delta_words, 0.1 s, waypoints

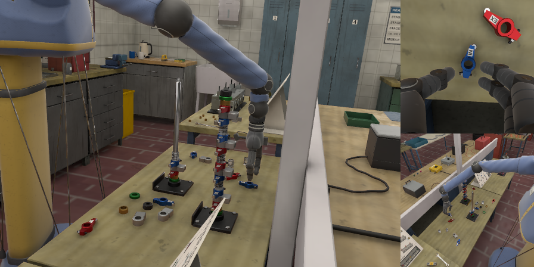R 238 536 1346, 0 100 0, 29 1 96, 42, tips 0 -33 177, 15 32 178, -15 32 178. Base. Camera 602, 2 28 96, 100 -6 0

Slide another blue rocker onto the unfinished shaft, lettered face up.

R down 1 tipaway 0 close 1t500500500i500500499m500500500 B500500500
